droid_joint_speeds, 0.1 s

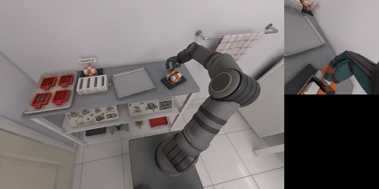R joints 62 33 48 89 4 41 -50, 547 -142 93, 0 0 -100, 92 39 0, 19, tips 13 23 104, 17 54 105, 3 55 105. Torso joints 532. Base. Camera 12 145 595, 58 -11 -81, -18 -98 0

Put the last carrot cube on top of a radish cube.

[0.00, 0.11, 0.00, 0.09, -0.02, -0.12, -0.12, 0.95, -0.008, 0.013, -0.009, 0.000, 0.000, 0.000, 0.000, 0.000, 0.000, 0.000, 0.000, 0.000, 0.00]
